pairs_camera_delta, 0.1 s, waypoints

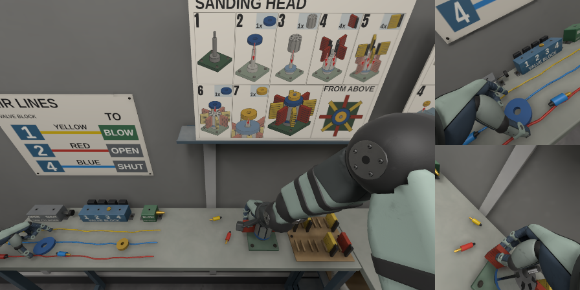R 99 250 620, -16 80 57, -4 -59 81, 7, tips 13 28 104, 20 48 105, 5 48 106, -8 36 47. L -587 318 627, 41 74 53, 0 58 -81, 50, tips 12 3 105, 13 -82 106, 5 -36 62, -8 -33 55. Base. Head 0 35. Camera 653, 0 -82 -57

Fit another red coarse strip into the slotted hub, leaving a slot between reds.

R: position x=+0 y=-8 z=-6 rotation rx=+0.1 ry=-0.2 rz=+0.7 grip=+1 thumb thumb_x=+0 thumb_y=-1 thumb_z=+0 index index_x=+0 index_y=+1 index_z=+0 middle middle_x=+0 middle_y=+1 middle_z=+0 ring ring_x=+0 ring_y=+0 ring_z=+0 | L: position x=+1 y=-1 z=+0 rotation rx=+0.0 ry=+0.1 rz=+0.2 thumb thumb_x=+1 thumb_y=+0 thumb_z=+0 index index_x=+0 index_y=-1 index_z=+0 middle middle_x=+0 middle_y=+0 middle_z=-1 ring ring_x=+0 ring_y=+0 ring_z=+0 | base forward=+0 left=+0 turn_left=+0.0 | head pan=-0.7 tilt=+0.3
